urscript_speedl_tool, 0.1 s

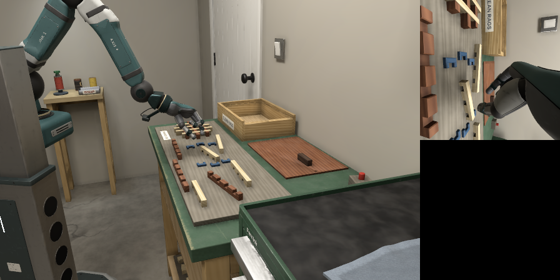R -58 374 1119, 50 75 -44, 73 -9 68, 13, tips 15 27 125, 15 66 125, 6 43 75. Base. Camera 465, -1 34 94, 100 4 0

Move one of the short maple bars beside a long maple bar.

speedl(in_tool([0.000, 0.000, 0.000, 0.00, 0.00, 0.00]), a=5)
rq_move(219)
set_thumb([0.000, 0.000, 0.000])
set_index([0.000, 0.000, 0.000])
set_middle([0.000, 0.000, 0.000])
set_base([0.278, -0.006, -0.48])
